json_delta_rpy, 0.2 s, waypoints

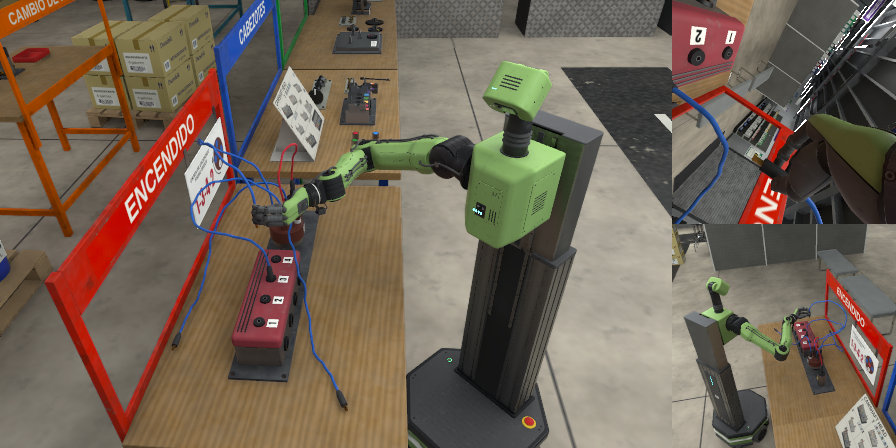R 563 -408 350, 75 -66 -3, 66 75 1, 9, tips 16 33 125, 24 58 126, 3 57 125, -13 51 122. Base. Camera 1109 626 1149, -50 -64 -59, -77 63 -3

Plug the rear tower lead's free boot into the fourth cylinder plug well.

{"arm": {"position": {"x": 0.1, "y": 0.2, "z": -0.1}, "rotation": {"roll": -0.1, "pitch": -0.2, "yaw": -0.1}, "grip": 0.00, "thumb": {"thumb_x": 2.5, "thumb_y": 32.8, "thumb_z": -14.9}, "index": {"index_x": -4.1, "index_y": -18.7, "index_z": -8.7}, "middle": {"middle_x": 1.0, "middle_y": -10.1, "middle_z": -4.8}, "ring": {"ring_x": 0.8, "ring_y": -4.5, "ring_z": -2.1}}, "base": {"forward": -96.1, "left": 0.8, "turn_left": -1.1}}
